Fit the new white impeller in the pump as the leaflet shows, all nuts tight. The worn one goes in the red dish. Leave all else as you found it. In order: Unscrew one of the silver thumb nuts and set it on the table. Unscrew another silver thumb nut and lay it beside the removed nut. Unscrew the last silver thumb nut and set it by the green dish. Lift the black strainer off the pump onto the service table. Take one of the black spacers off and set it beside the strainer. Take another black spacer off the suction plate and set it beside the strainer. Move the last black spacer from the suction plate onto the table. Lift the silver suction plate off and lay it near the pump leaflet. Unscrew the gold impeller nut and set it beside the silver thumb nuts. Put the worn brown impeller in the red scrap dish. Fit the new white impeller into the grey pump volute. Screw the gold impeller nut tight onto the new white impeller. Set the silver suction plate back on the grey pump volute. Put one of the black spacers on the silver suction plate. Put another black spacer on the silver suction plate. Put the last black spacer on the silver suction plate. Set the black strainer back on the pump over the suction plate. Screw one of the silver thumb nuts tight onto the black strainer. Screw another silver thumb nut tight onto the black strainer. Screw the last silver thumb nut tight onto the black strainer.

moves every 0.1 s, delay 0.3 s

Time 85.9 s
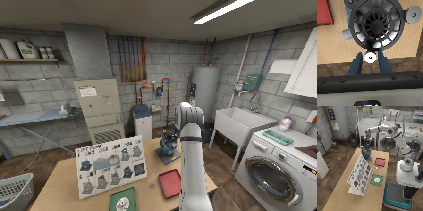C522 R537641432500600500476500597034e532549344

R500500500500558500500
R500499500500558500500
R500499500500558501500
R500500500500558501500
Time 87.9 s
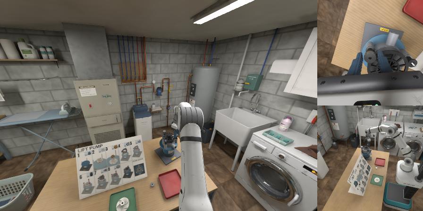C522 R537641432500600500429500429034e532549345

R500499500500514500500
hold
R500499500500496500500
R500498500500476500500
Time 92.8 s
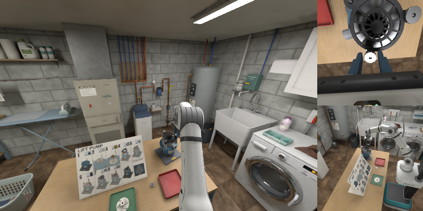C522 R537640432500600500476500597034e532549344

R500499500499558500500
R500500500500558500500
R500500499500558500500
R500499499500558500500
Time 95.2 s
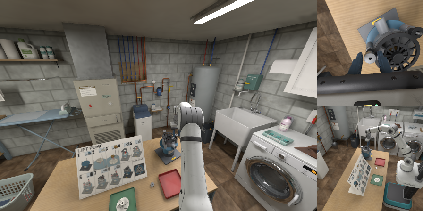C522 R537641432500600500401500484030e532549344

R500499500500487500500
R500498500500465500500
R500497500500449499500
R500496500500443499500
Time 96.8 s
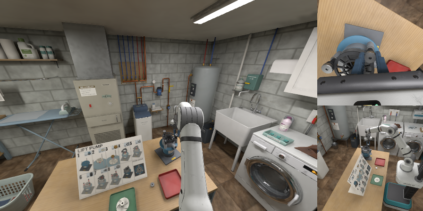C522 R537640432500600500583500444024e532549344

R500496498501442500500
R500496498500442500500
R501496498500442500500
R501496499500442499500
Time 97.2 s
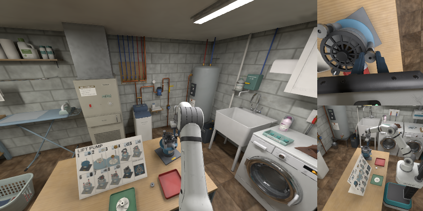C522 R537640432500600500597500524024e532549344

R501496499500442499500
R501496499501442500500
R501496499501442500500
R501496499501442500500
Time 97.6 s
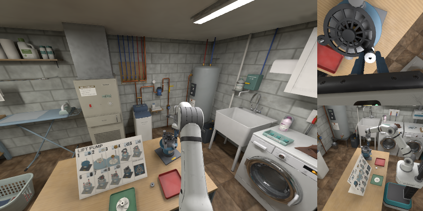C522 R537640432500600500547500588024e532549344

R501496499501442499500
R501496499501442500500
R501496499501442500500
R501496499501442500500
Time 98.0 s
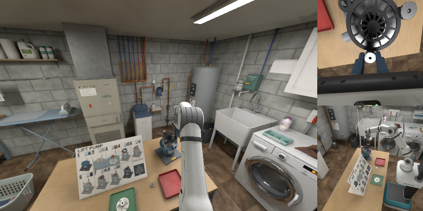C522 R537640432500600499466500594024e532549344

R501496499501454500500
R501496500501476500500
hold
hold
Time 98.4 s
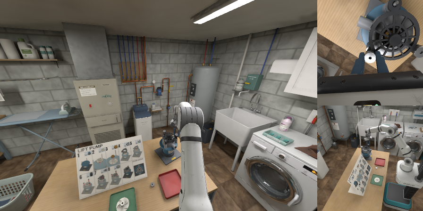C522 R537640432500600499408500540024e532549344

R500496500501500500510
hold
hold
hold
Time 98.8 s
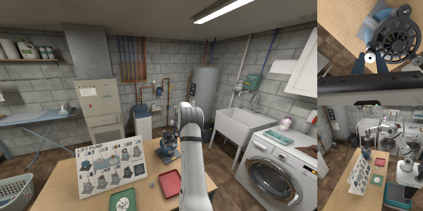C522 R537640432500600499404500528024e532549344

R500502499500504500500
R500503499500524500500
R500503499500545500500
R500502500499556501500
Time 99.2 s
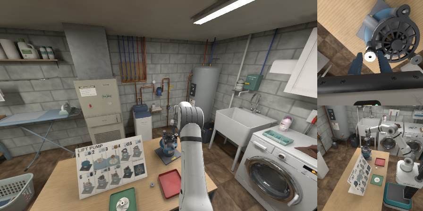C522 R537639432500600500404500528034e532549344

R500501500499557501500
R501500500500558500500
R500500499500558500500
R500500500500558500500
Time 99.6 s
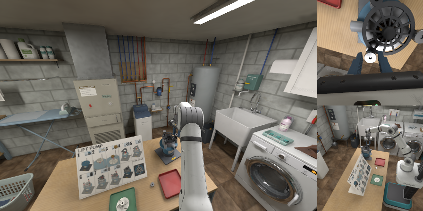C522 R537640432500600500439500579034e532549344

R500500500499558500500
R500500500499558500500
R500500500500558500500
R500500500500558500500
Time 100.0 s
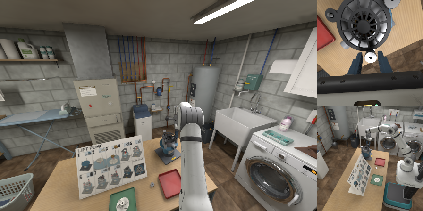C522 R537640432500600500518500598034e532549344

R500499500500558500500
R500499500500558501500
R500500499500558501500
R500500499500558500500
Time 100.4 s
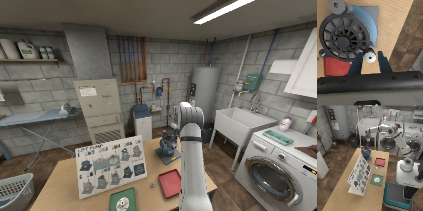C522 R537640432500600500585500553034e532549344

R500500500499558500500
R500499500500558500500
R501500500500558500500
R500499500500558501500
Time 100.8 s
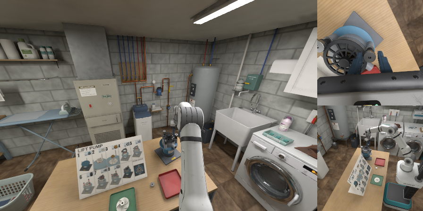C522 R537640432500600500596500473034e532549344

R499500500500558501500
R500500500500558500500
R500500499500558500500
R500499500500558500500
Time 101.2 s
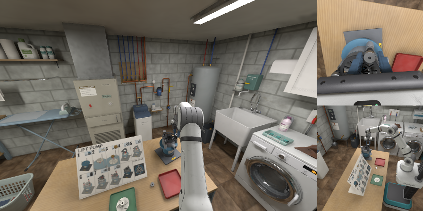C522 R537640432500600500544500410034e532549344

R500499500500558501500
R500500500500558501500
R500500500500558500500
R500500500499558500500
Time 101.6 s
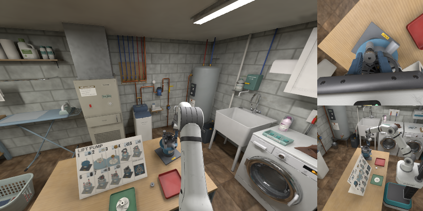C522 R537640432500600500464500407034e532549344

R500500500499554500466
R501500500500535500500
R500499499500514500500
R500499499
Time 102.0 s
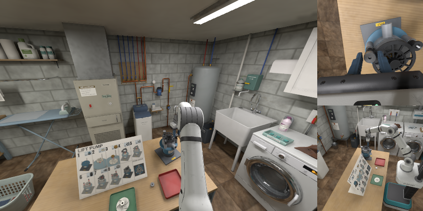C522 R537640432500600500407500464034e532549345

hold
hold
R500499499500496500500
R500498499500477500500
R500497499500455500500
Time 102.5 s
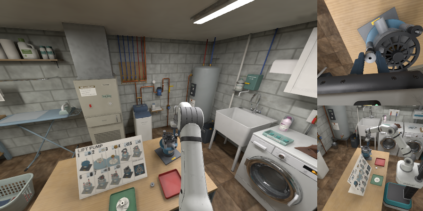C522 R537640432500600500401500485026e532549344

R500496499500444500500
R500495499501442500500
R500495499501442500500
R500495499501442500500
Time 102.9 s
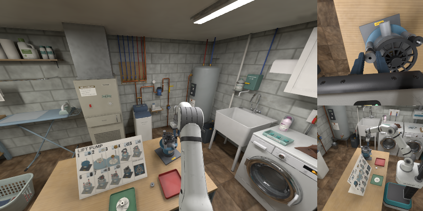C522 R537640432500600500411500455026e532549344

R500495499501442500500
R500495499501442500500
R500495499501442500500
R500495499501442500500
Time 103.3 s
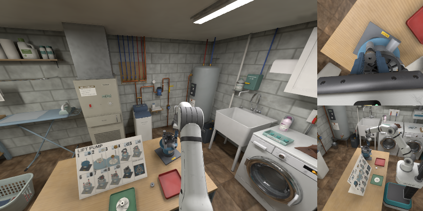C522 R537640431500600500474500404026e532549344

R500495499501442500500
R500495499501442499500
R500495499501442500500
R500495499501442500500
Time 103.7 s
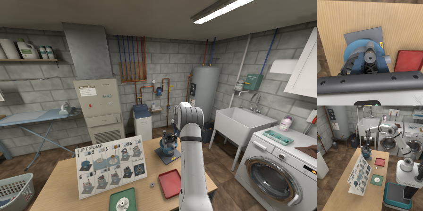C522 R537640432500600500553500416026e532549344

R500495499500442500500
R500495499500442500500
R500495499501442500500
R500495499501441500500
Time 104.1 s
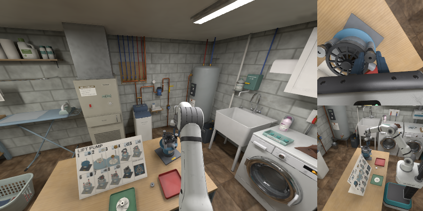C522 R537640432500600500598500483026e532549344

R501495499501441500500
R501495499501442500500
R501495499501442500500
R501495499501442499500
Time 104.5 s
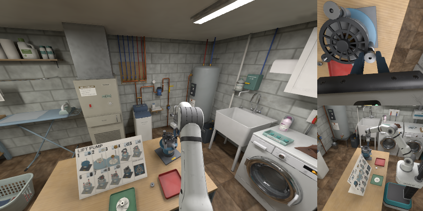C522 R537640432500600500579500562026e532549344

R501496499501442499500
R501496499501442500500
R501496499501442500500
R501496499501442500500
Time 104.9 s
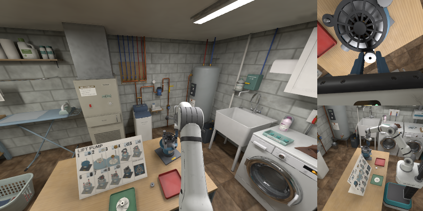C522 R537640432500600500507500600026e532549344

R501496499501442500500
R501496499501446500500
R501496499501465500500
R500496499501486500500
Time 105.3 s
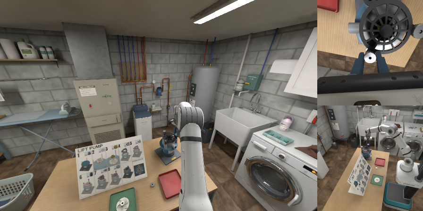C522 R537640432500600499431500572026e532549344

hold
hold
R500496499500500500510
R500496499500500500508
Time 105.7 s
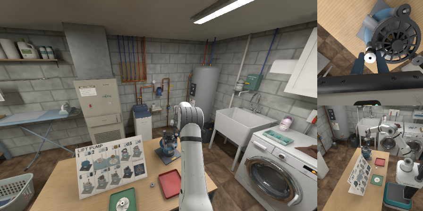C522 R537640432500600500404500528026e532549344

hold
hold
R500502500500504500500
R500503500500523500500
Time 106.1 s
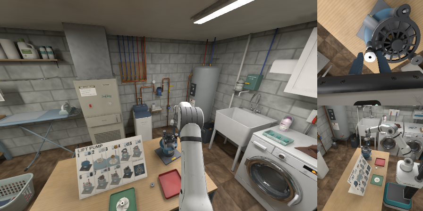C522 R537639432500600500404500528034e532549344

R500503499500545500500
R500502499500556500500
R500501500500558500500
R500500500500558501500
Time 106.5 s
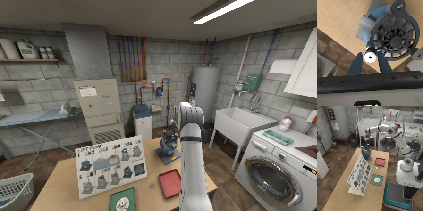C522 R537639432500600500412500548034e532549344

R500500500500559501500
R501500500500559500500
R500500500499558500500
R500500500499558500500
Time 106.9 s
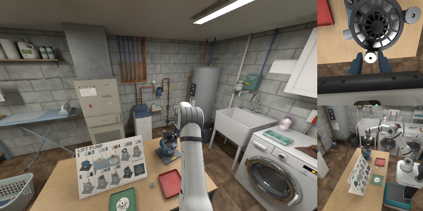C522 R537640432500600500477500597034e532549344

R500499500500558500500
R500499500500559500500
R500499499500559501500
R500500500500558501500
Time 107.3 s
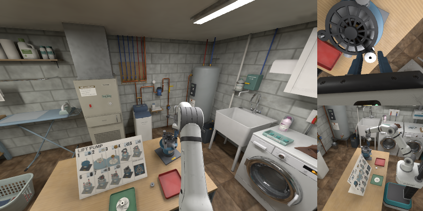C522 R537640432500600500557500582034e532549344

R500500500500554500466
R500500500500535500500
R500500500500514500500
hold
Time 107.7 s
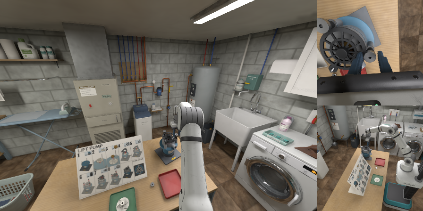C522 R537640432500600500599500513034e532549344

hold
hold
R500499500500496500500
R500498500500477500500
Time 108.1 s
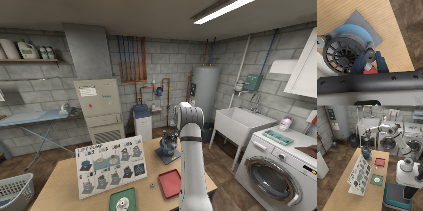C522 R537640432500600500600500491025e532549344

R500497499500456500500
R500496499500444500500
R500496499500442500500
R500495499500441500500
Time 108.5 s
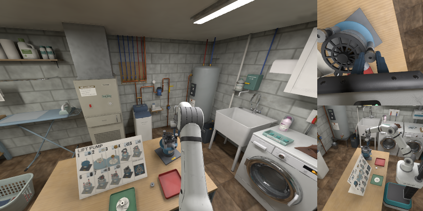C522 R537640432500600500599500513024e532549344

R500495499501441500500
R500495499501441500500
R500495499501442499500
R500495499501442499500
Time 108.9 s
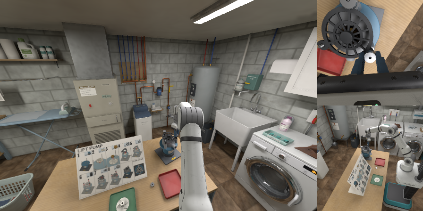C522 R537640432500600500557500582024e532549344

R500496499501442500500
R500496499501441500500
R500497499500441500500
R500501499500442499500
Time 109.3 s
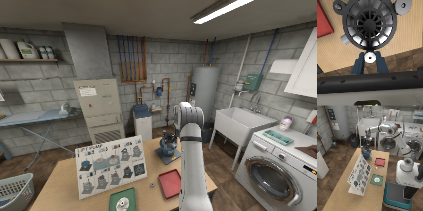C522 R537640432500600500477500597024e532549344

R500501499500446500500
R500500499500465500500
R500499499500486500500
R500500499
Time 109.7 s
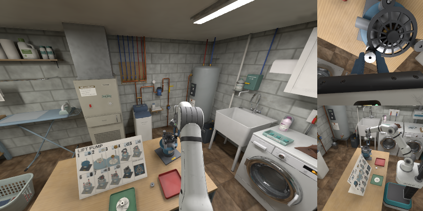C522 R537639432500600500412500548024e532549344

hold
hold
hold
R500488499
R499477496500502500500
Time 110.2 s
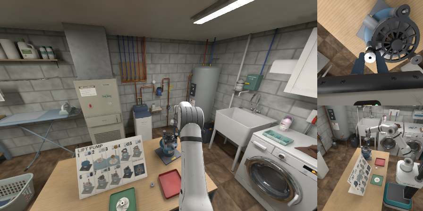C522 R537639432500600500404500528024e532548344

R493476486500510500500
R486486475500519500500
R479494461499529500500
R473498450499538500500
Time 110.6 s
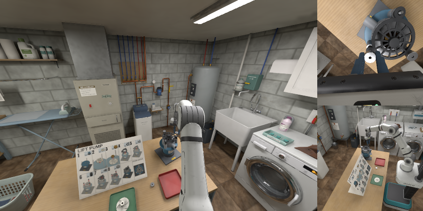C522 R537633431500600500405500531024e532547342

R470499443500542500500
R469501442500544500500
R470507444499545501500
R471516446499546501500
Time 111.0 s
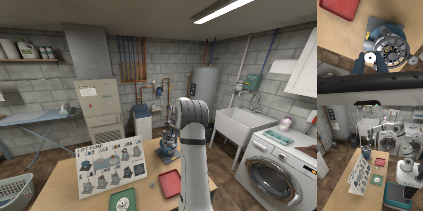C522 R528631413500600500428500570024e528537330

R473527449499546501500
R475535453499546500500
R477541456499545500500
R477542458500544500500
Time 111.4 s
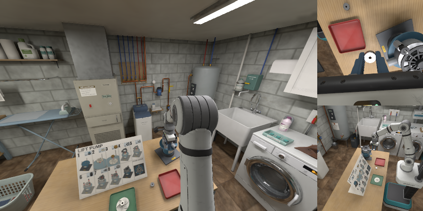C522 R516636390500600501485499599024e524527313

R477542457500544501500
R477542457500545501500
R478543457499545501500
R478544459499544500500
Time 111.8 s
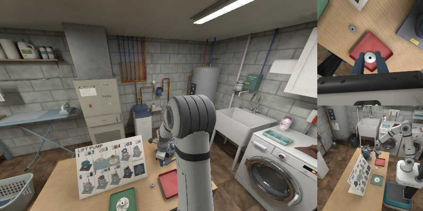C522 R506653372501600501547499588024e520526309

R482546466500544500500
R486548474500542500500
R493542486500533501500
R497533495500522501500
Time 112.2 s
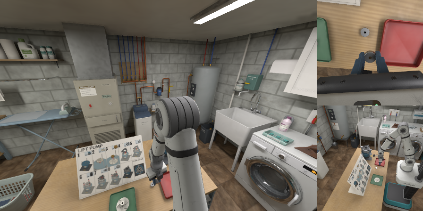C522 R497671354501600500590499543024e513528314

R500523499500512501500
R501516500
R501508500
hold
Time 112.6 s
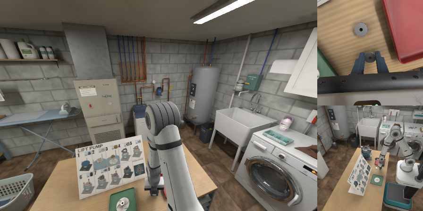C522 R494688349500600500600500502024e504537327

hold
R500502500
R500501500500500499510
R500500500
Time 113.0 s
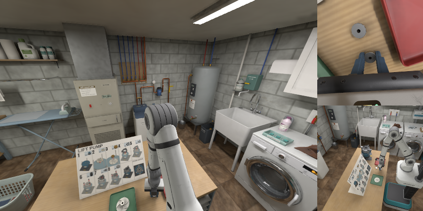C522 R494690349499600500600501500024e503540330

R500500500500499500500
hold
hold
hold
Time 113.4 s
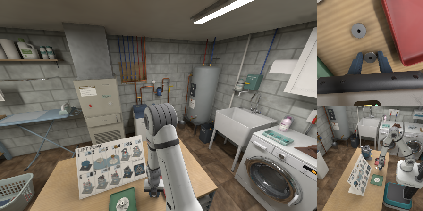C522 R494690349500600500600500500034e503540330

R500487500
R501473502500502500500
R502460507500508500500
R503455515500515500508
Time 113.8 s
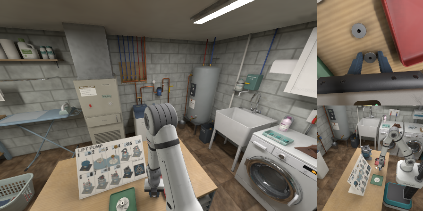C522 R494690349500600500600500501034e503540330

R505455529500527500500
R508457539500538500500
R509458545500544500500
R509458546500545500500
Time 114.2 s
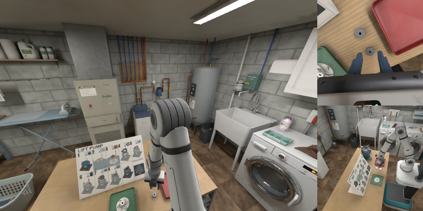C522 R495673354500600500599500486038e509531318

R509459546500545500500
R510459546500545500500
R510459547500545500500
R510461547500546500500
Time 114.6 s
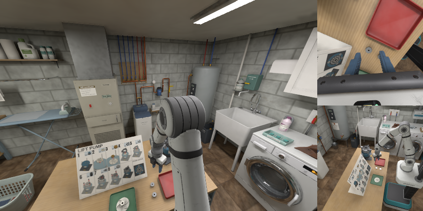C522 R498655372500600500572500430042e515527312

R510467550500547500500
R511475555500547500500
R512485559500547500500
R512493560500546500500
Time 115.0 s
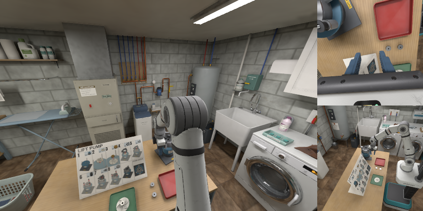C522 R503638392500600500514500401042e518528314

R513498561501545500500
R513500561501545500500
R512501559501543500500
R511500554500539500500
